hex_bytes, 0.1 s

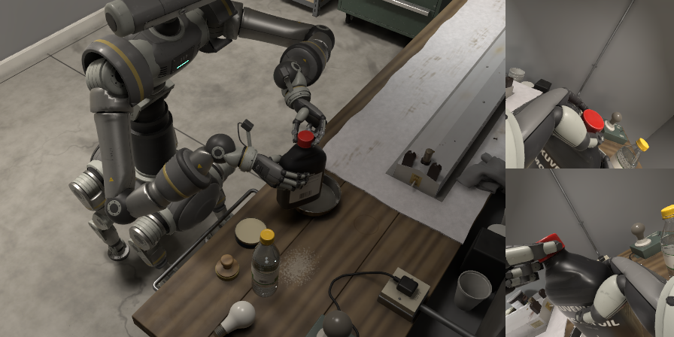R 126 923 861, 87 32 38, 40 -1 -91, 51, tips 7 6 104, 16 69 105, 2 70 106, -11 70 102, -22 70 92. L 133 833 862, -31 32 -90, -94 0 33, 19, tips 13 -16 104, 12 -58 105, 6 -37 54, -8 -34 49, -18 -33 45. Camera 1106, 1 73 68, 100 -1 0

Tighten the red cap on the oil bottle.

8008008008008008008BB8008008008008008008008008008008008008008008007F9809801730817837F448057E97FF8018127F38008008008008008007FF7F4801
